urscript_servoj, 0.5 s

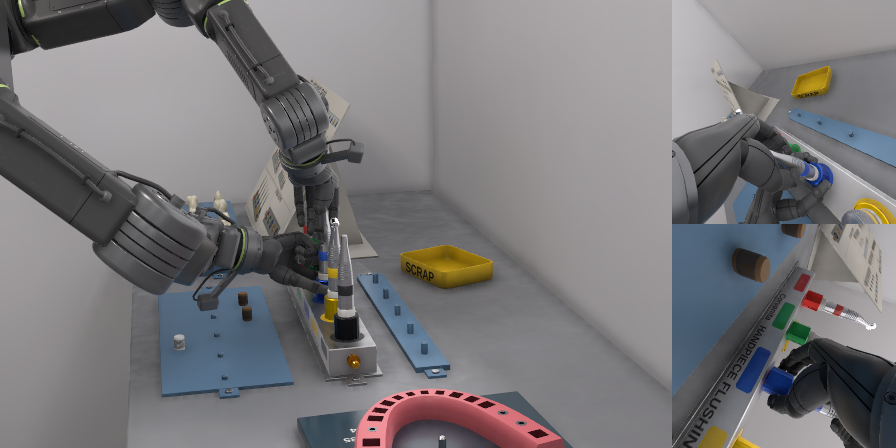R joints 52 20 -96 98 -22 -67 21, 542 7 55, 82 -39 -42, 43 90 0, 24, tips 12 21 104, 20 59 106, 5 57 105, -8 35 47, -18 35 42. L joints 107 -11 -136 72 102 -81 143, 540 10 131, -1 0 -100, -36 -93 0, 18, tips 13 -23 104, 18 -55 105, 4 -53 105, -10 -52 102, -24 -53 92. Torso joints 808. Base. Camera 329 -1433 514, 15 96 -25, 99 -16 -3
servoj([0.9151, 0.3569, -1.6717, 1.7147, -0.3903, -1.1725, 0.3609]) # right
rq_move(180) # right
set_thumb([0.012, 0.021, 0.104]) # right
set_index([0.020, 0.059, 0.106]) # right
set_middle([0.005, 0.057, 0.105]) # right
set_ring([-0.008, 0.035, 0.047]) # right
set_little([-0.018, 0.035, 0.042]) # right
servoj([1.8735, -0.1977, -2.3743, 1.2650, 1.7756, -1.4075, 2.4895]) # left
rq_move(198) # left
set_thumb([0.013, -0.023, 0.104]) # left
set_index([0.018, -0.055, 0.105]) # left
set_middle([0.004, -0.053, 0.105]) # left
set_ring([-0.010, -0.052, 0.102]) # left
set_little([-0.024, -0.053, 0.092]) # left
set_torso([0.808])
set_base([0.000, 0.000, 0.0000])

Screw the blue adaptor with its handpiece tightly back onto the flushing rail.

servoj([0.9068, 0.3394, -1.6665, 1.7072, -0.3952, -1.2196, 0.3576]) # right
rq_move(227) # right
set_thumb([0.014, 0.041, 0.098]) # right
set_index([0.018, 0.045, 0.102]) # right
set_middle([0.005, 0.048, 0.102]) # right
set_ring([-0.009, 0.036, 0.047]) # right
servoj([1.8911, -0.2769, -2.4658, 1.1684, 1.9544, -1.4129, 2.5270]) # left
rq_move(218) # left
set_thumb([0.012, -0.024, 0.104]) # left
set_index([0.018, -0.048, 0.105]) # left
set_middle([0.004, -0.051, 0.105]) # left
set_ring([-0.010, -0.042, 0.102]) # left
set_little([-0.024, -0.044, 0.092]) # left
set_base([0.000, 0.000, -0.0001])
